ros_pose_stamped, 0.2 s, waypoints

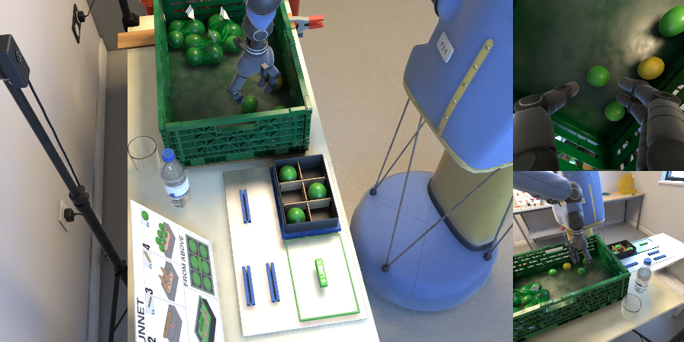R 570 -299 110, 6 -11 -99, -96 -29 -3, 68, tips 0 -46 177, 15 44 178, -15 45 178. Camera 881 712 1250, -17 -54 -83, -94 34 -3
pose: {position: {x: 0.5696, y: -0.2986, z: 0.1100}, orientation: {x: 0.801, y: -0.596, z: 0.056, w: 0.025}}
gripper: {position: 0.0679}
thumb: {thumb_x: 0.0000, thumb_y: -0.0461, thumb_z: 0.1770}
index: {index_x: 0.0152, index_y: 0.0441, index_z: 0.1782}
middle: {middle_x: -0.0152, middle_y: 0.0445, middle_z: 0.1782}

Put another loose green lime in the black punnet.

pose: {position: {x: 0.5723, y: -0.3009, z: 0.0866}, orientation: {x: 0.782, y: -0.620, z: 0.059, w: 0.024}}
gripper: {position: 0.0686}
thumb: {thumb_x: 0.0000, thumb_y: -0.0464, thumb_z: 0.1770}
index: {index_x: 0.0152, index_y: 0.0441, index_z: 0.1781}
middle: {middle_x: -0.0152, middle_y: 0.0449, middle_z: 0.1783}
